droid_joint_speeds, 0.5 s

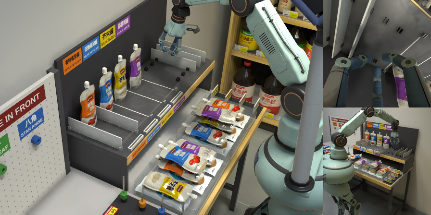R joints 25 40 70 8 56 -118, 594 -254 288, 18 0 -98, 1 100 0, 26, tips 0 -21 146, 18 11 146, -18 11 146. Torso joints 305. Base. Camera -100 1261 1214, 34 -72 -60, -89 -46 4

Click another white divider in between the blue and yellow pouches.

[0.15, 0.22, -0.24, 0.02, 0.04, -0.14, 0.82, 0.000, 0.000, 0.000, 0.000, 0.000, 0.000, 0.000, 0.000, 0.000, 0.000, 0.000, 0.000, 0.000]
